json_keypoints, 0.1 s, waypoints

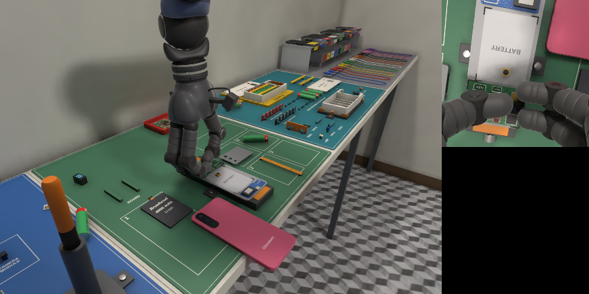R 692 56 36, -9 -6 -99, -55 84 0, 3, tips 0 -14 158, 15 10 159, -15 13 161. Base. Camera 246 230 349, 79 -38 -49, -43 -90 1
{"arm": {"points": [703.1, 63.6, 154.9, 698.4, 46.7, 35.6, 685.9, 65.8, 35.6], "thumb": [0.0, -14.0, 158.5], "index": [15.2, 9.6, 159.1], "middle": [-15.2, 13.1, 160.5]}, "base": [0.0, 0.0, 0.000]}

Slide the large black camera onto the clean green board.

{"arm": {"points": [718.8, 70.7, 151.0, 714.6, 55.2, 31.7, 703.3, 72.3, 31.6], "thumb": [0.0, -11.9, 157.5], "index": [15.2, 9.9, 158.9], "middle": [-15.2, 10.1, 159.0]}, "base": [-0.3, 0.5, 0.000]}
